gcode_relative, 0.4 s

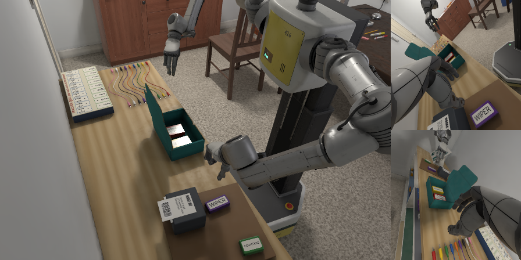R 449 -329 179, 13 22 -97, 49 83 26, 45, tips 14 20 134, 25 81 136, 7 81 135, -11 44 72. L 477 271 152, 10 -1 -100, 3 100 -1, 57, tips 13 -14 134, 26 -88 136, 7 -88 136, -11 -43 72. Base. Camera 778 806 911, -27 -67 -69, -94 35 3

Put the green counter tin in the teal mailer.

T1 G91 G1 X0.0 Y0.4 Z0.1 A0.0 B0.0 C0.0 S45.6
T2 G91 G1 X-12.1 Y92.2 Z-1.2 A0.0 B0.3 C-2.1 S57.7
